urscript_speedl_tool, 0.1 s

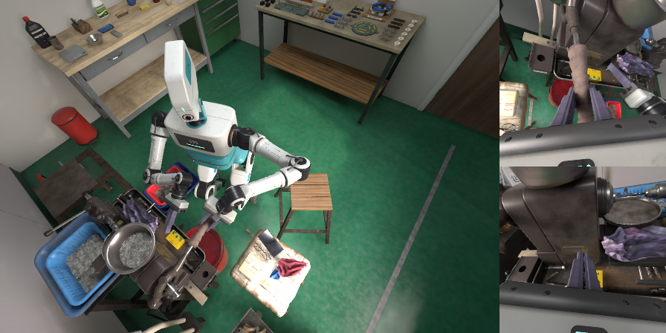R -466 1019 286, -38 53 -76, -76 29 58, 1. L -268 947 281, -61 77 -20, -76 -49 43, 30. Base. Camera 1175, -6 85 52, 100 7 0

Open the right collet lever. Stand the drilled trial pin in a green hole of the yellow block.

speedl(in_tool([-0.132, 0.027, 0.086, 0.06, -0.24, -0.71]), a=5) # right
rq_move(255) # right
speedl(in_tool([0.000, 0.000, 0.000, 0.00, 0.00, 0.00]), a=5) # left
rq_move(215) # left
set_base([0.000, 0.000, 0.00])
